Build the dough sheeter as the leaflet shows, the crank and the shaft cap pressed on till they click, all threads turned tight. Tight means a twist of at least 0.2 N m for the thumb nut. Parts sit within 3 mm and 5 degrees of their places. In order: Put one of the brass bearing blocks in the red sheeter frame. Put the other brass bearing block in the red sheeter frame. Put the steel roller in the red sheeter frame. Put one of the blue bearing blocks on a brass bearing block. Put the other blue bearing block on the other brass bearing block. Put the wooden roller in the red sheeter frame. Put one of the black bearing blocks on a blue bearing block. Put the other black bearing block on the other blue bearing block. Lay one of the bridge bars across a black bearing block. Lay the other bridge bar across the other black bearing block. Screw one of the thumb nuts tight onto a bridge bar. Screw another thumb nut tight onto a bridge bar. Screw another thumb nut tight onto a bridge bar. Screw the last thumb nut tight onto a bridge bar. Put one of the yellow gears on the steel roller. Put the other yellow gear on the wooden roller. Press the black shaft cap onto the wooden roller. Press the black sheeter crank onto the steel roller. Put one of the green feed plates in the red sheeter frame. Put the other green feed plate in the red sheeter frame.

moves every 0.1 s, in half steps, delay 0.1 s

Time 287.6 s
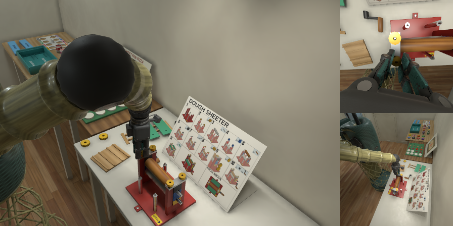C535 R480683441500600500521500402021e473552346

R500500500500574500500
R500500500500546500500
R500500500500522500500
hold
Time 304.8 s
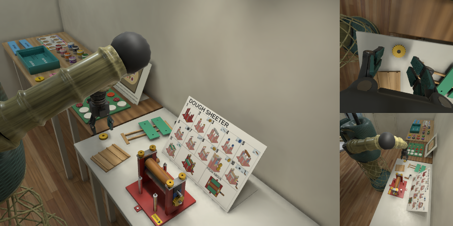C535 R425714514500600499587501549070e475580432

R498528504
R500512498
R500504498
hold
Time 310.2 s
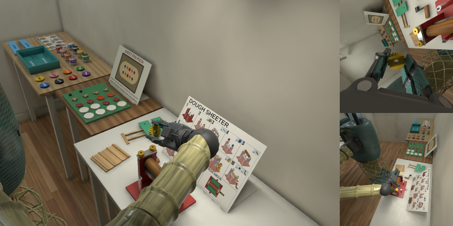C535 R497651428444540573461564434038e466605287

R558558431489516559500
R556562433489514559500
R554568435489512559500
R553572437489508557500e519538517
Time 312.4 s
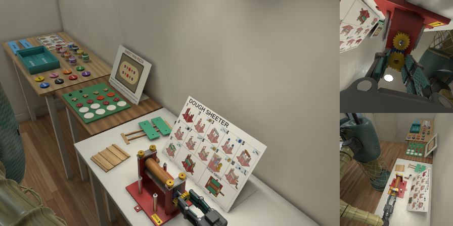C535 R522699397439500579421501439038e476628298

hold
R498498502
hold
hold
hold
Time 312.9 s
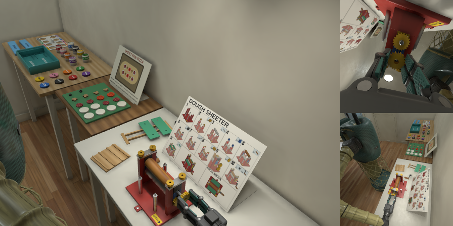C535 R522699397439500579421501439038e476628298

R496500504498500500500
R494500508
R491500510
R491498510
R491498510
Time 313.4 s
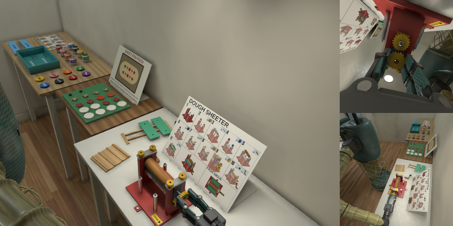C535 R521699398439501579421500439038e476628298

R491498510
R491498512
R491498512
R491500510
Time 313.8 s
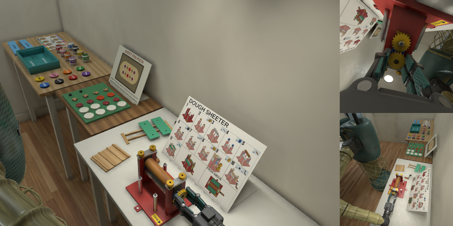C535 R519699400439501579421500439038e476627298

R491500510
R491498510
R491498512
R493498510
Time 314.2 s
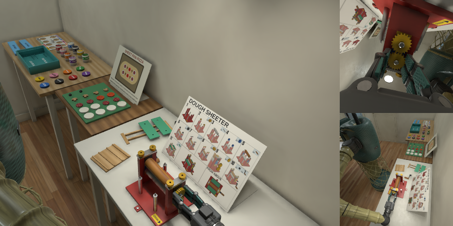C535 R518699402439501579421500439038e476627298

R496498508
hold
hold
R496498506500500498515
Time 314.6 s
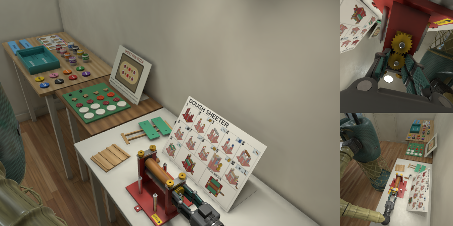C535 R517699403439500579421500439038e476627298

R498498504
R498498502
R502500496
R511500487
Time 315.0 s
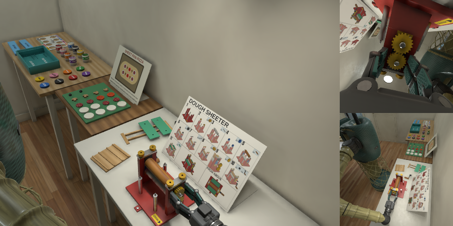C535 R517699404439501579421501439053e476627298

R519498477
R532488466
R540474464
R533450488498500500500e496488494
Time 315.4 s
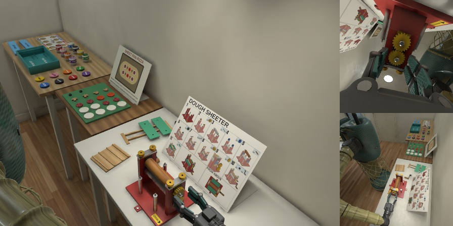C535 R522698398439501579421501439053e476627298

R519428517496500500500
R504414546492500496500
R493410566486500491500
R484414577479502487500
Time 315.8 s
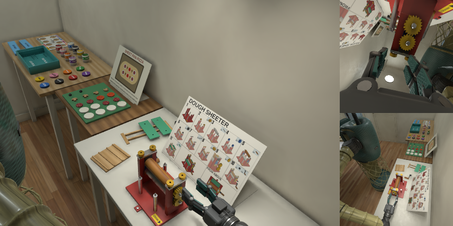C535 R527685400439504579421500439053e475621297

R480422581473502485500
R478432585471502482500e499434512
R477446593469504480500e505434524
R479460599469504480500e512434539
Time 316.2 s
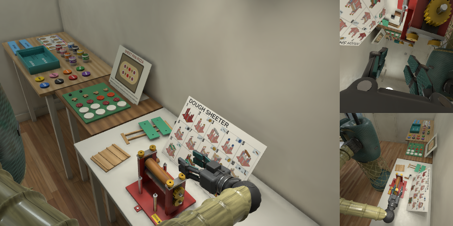C535 R523668417441525577420497440053e475607298

R476470605469504482500e519428557
R476482609471504482500
R476496609471506480500
R478504611469506480500
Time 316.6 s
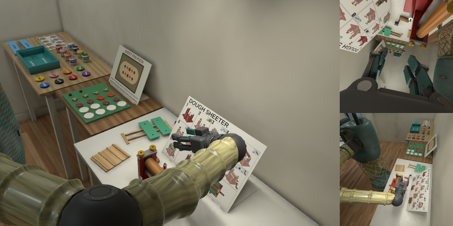C535 R518662439448549570418495443053e479592310

R478512609469506480500e518418613
R476518609471506480500e514422623
R478524607471506480500e507422635
R481528603471506480500e500422646
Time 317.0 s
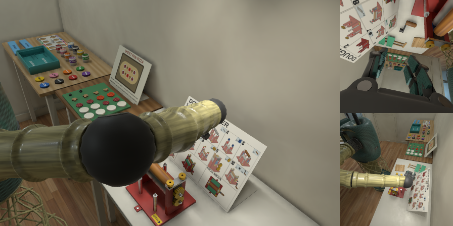C535 R514664463460570559415495448053e482575334

R481532603471506480500e494436648
R481532599473506481500e486446649
R481534595473506481500e478450657
R483536591473506481500e468454661
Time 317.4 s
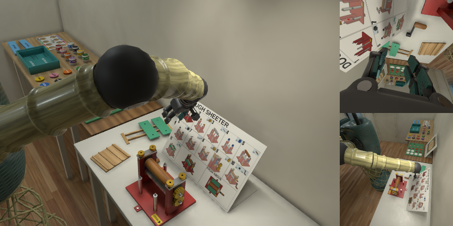C535 R510671485472586543412496452053e482561365

R485536591475506481500
R487538593475506481503e456480660
R487538595473506481500e462506648
R489542600473506479500e464526646
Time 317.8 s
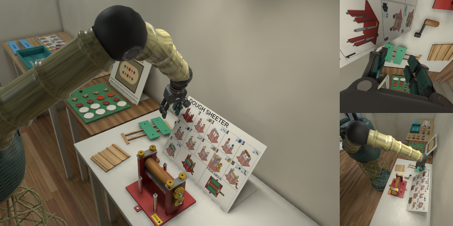C535 R507678505486595527410500456053e474554400

R495546602473506479500e454534654
R499550600477506481503e448542651
R505554598483506485500e457562634
R519560589489504489500
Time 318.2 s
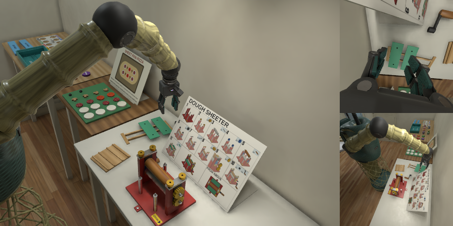C535 R505689529503600507408505460056e463565438

R540566572
R551570557498500498500
R552570543
R541562528
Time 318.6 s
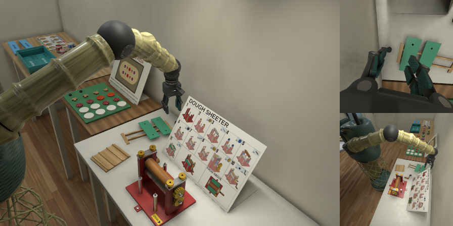C535 R512701543506600502408506461056e463581450

R523546513e513556511
R510528503
R504512498
R500504498
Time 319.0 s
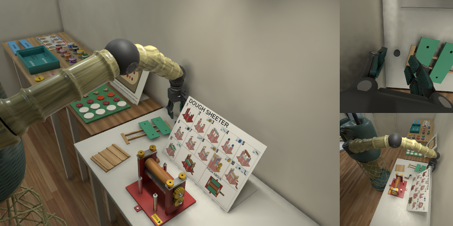C535 R518711547506600502408506461057e465594454

hold
hold
hold
hold
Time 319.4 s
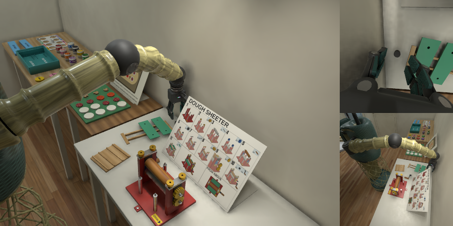C535 R518711547506600502408507461056e465594454

hold
R500502498
hold
hold
hold
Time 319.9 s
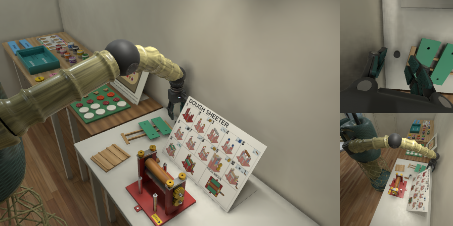C535 R518712546506600502408507461056e465594454

R500516498500500500473
R500536496
R500552498
R502552500
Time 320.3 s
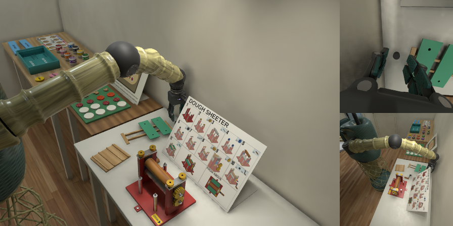C535 R518717546506600502408506461029e465598455

R502544500
R502530500
R500514500
hold
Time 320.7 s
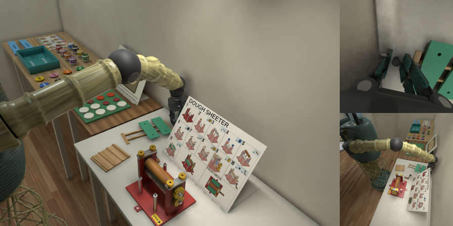C535 R519725546506600502408506461029e466603456

R498500500500500498470
hold
hold
hold
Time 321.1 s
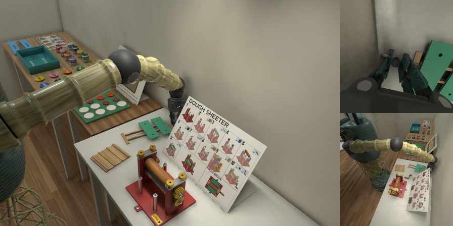C535 R518725546507600502408507461019e465603456

hold
hold
R500484500
R498462498e503472490
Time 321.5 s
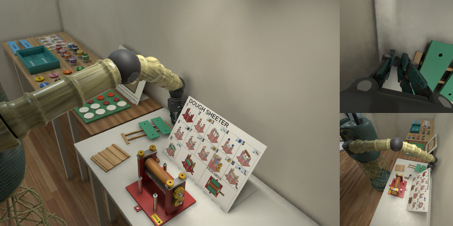C535 R518725546507600502408507461017e465603456

R496430496e503448478
R493408490e499430476
R495392482
R491392476500500502500
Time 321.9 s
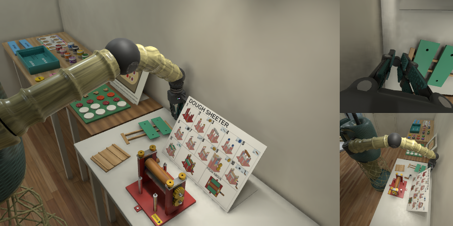C535 R517706544507600503408508461017e465587451

R492394468
R494398460502500504500e501416444
R495402450508498506500e514420423
R495406440513498511500e521422403
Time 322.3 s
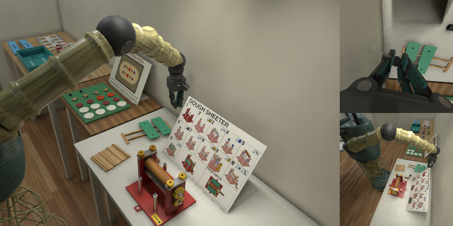C535 R516687537506600504408507461017e463573444

R494414430519496515500e530432381
R494420424523496517500e539446362
R496430416525496519500e546464346
R495438410527494521500e549482336
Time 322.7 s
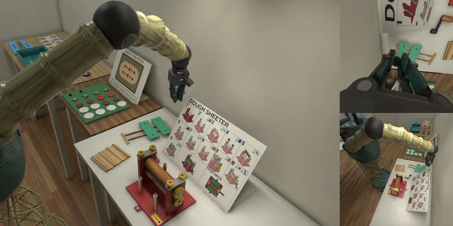C535 R515669522496598519409505460017e469558420

R495446404529494520500e545498328
R497454400529496520500e541514326
R499464396529496520500e537532326
R502470394529494520500e531546325
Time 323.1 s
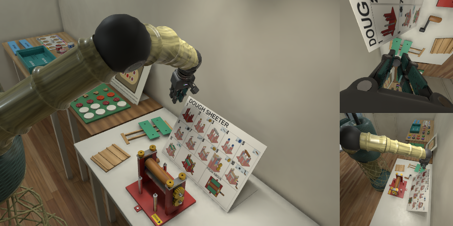C535 R514658502483591539410501457017e478555385

R504478392529494520500e525562331
R506484390529494520500e518574339
R508494390529494520500e510584344
R512502390529496520500e502592354
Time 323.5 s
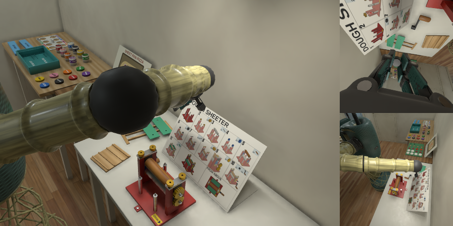C535 R514654479470578556412499453017e483566349

R516508391529496520500e495598366
R516514391529494518500e488600377
R520522393529494518500e484598391
R521528397529496520500e481596407
